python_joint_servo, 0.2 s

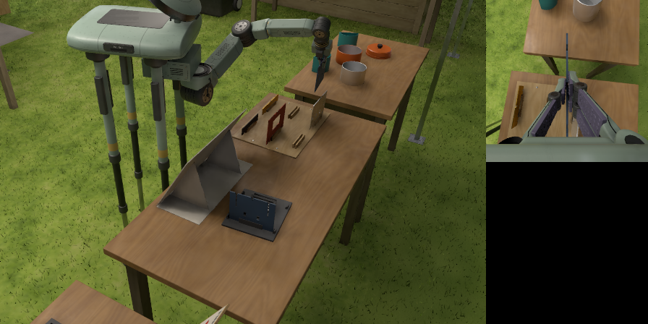R joints -67 117 82 80 96 102 -88, 757 327 260, 12 50 -86, 97 -24 0, 3. Torso joints 608. Base. Camera 662 -1733 1183, -10 79 -60, 99 15 3
arm.servo_j([-1.167, 2.035, 1.430, 1.398, 1.680, 1.778, -1.528])
arm.gripper.move(0.003)
torso.move(0.608)
base.move(0.000, 0.000, 0.000)

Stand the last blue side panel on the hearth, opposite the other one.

arm.servo_j([-1.134, 2.070, 1.387, 1.446, 1.651, 1.792, -1.515])
arm.gripper.move(0.000)
